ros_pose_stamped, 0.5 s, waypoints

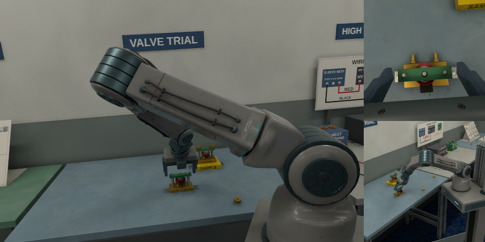R 492 -317 76, 29 -44 -85, -84 -54 0, 96. Base. Camera 74 470 489, 44 -87 -24, -90 -44 -6
pose: {position: {x: 0.4919, y: -0.3170, z: 0.0763}, orientation: {x: 0.845, y: -0.459, z: 0.240, w: 0.131}}
gripper: {position: 0.0960}
base: {forward: 0.0000, left: 0.0000, turn_left: 0.000}

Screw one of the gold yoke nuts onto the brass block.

pose: {position: {x: 0.4453, y: -0.3155, z: 0.1121}, orientation: {x: 0.759, y: -0.557, z: 0.270, w: 0.200}}
base: {forward: -0.0001, left: 0.0000, turn_left: 0.000}
